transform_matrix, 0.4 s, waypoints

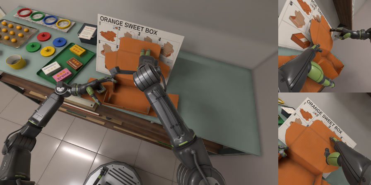R 631 158 1032, 20 8 -98, 91 36 22, 57, tips 24 76 101, 27 144 96, 0 152 103, -9 38 59, -21 38 54. L 494 280 912, -6 -99 -12, -98 8 -20, 96, tips 16 10 124, 27 -144 96, 18 -127 119, -10 -37 59, -21 -38 54. Base. Camera 299 24 1510, 43 18 -89, 49 -87 6
right matrix: -0.372 0.906 0.203 0.631 0.928 0.363 0.084 0.158 0.002 0.220 -0.976 1.032; gripper: 0.057; thumb: 0.024 0.076 0.101; index: 0.027 0.144 0.096; middle: 0.000 0.152 0.103; ring: -0.009 0.038 0.059; little: -0.021 0.038 0.054
left matrix: -0.212 -0.975 -0.061 0.494 -0.104 0.085 -0.991 0.280 0.972 -0.203 -0.119 0.912; gripper: 0.096; thumb: 0.016 0.010 0.124; index: 0.027 -0.144 0.096; middle: 0.018 -0.127 0.119; ring: -0.010 -0.037 0.059; little: -0.021 -0.038 0.054
base: 0.000 0.000 0.000

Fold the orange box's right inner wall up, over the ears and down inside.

right matrix: -0.372 0.890 0.262 0.597 0.928 0.357 0.106 0.155 0.001 0.283 -0.959 1.046; gripper: 0.059; thumb: 0.024 0.075 0.101; middle: 0.014 0.155 0.100; ring: -0.010 0.038 0.059
left matrix: -0.155 -0.985 -0.070 0.494 -0.103 0.087 -0.991 0.279 0.983 -0.146 -0.115 0.902; thumb: 0.015 0.010 0.124; index: 0.027 -0.143 0.097; middle: 0.007 -0.130 0.119; ring: -0.010 -0.037 0.058; little: -0.021 -0.038 0.055
